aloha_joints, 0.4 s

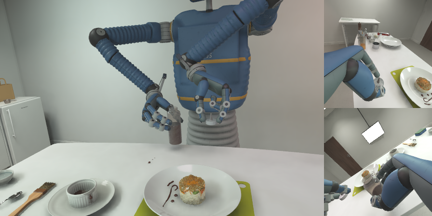R joints 92 39 33 125 -34 67 25, 603 -101 130, 39 82 -42, 90 -43 0, 51, tips 26 36 198, 41 113 200, 11 113 199, -18 68 91. L joints 103 4 55 107 68 97 23, 653 78 171, 58 -4 -81, -7 -100 0, 21, tips 28 -42 198, 28 -106 200, 11 -72 102, -19 -69 91. Torso joints 463. Camera 1528 185 447, -91 -33 -25, -32 95 -7
[1.793, 0.063, 0.960, 1.862, 1.184, 1.699, 0.405, 0.14, 0.028, -0.042, 0.198, 0.028, -0.106, 0.200, 0.011, -0.072, 0.102, -0.019, -0.069, 0.091, 1.608, 0.679, 0.573, 2.175, -0.585, 1.165, 0.435, 0.33, 0.026, 0.036, 0.198, 0.041, 0.113, 0.200, 0.011, 0.113, 0.199, -0.018, 0.068, 0.091, 0.463]

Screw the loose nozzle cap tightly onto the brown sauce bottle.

[1.879, -0.036, 0.974, 1.722, 1.497, 1.755, 0.525, 0.04, 0.028, -0.048, 0.197, 0.029, -0.099, 0.199, 0.011, -0.072, 0.103, -0.018, -0.069, 0.091, 1.659, 0.624, 0.577, 2.054, -0.797, 0.865, 0.555, 0.23, 0.029, 0.065, 0.191, 0.040, 0.096, 0.196, 0.011, 0.100, 0.195, -0.018, 0.068, 0.090, 0.463]
